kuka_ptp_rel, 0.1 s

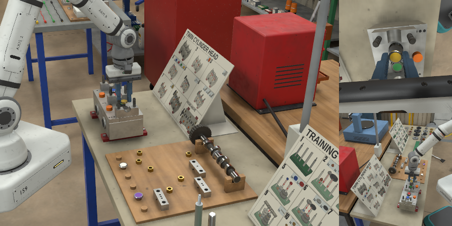R joints -70 19 117 0 43 113, 217 423 130, 0 0 -100, -68 -73 0, 25. Torso joints 491. Base. Camera 1043 -884 871, -40 80 -46, 89 46 2

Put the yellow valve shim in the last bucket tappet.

PTP_REL {A1 -0.03, A2 0.51, A3 0.47, A4 0.00, A5 -1.02, A6 0.04}
GRIP(0.3)
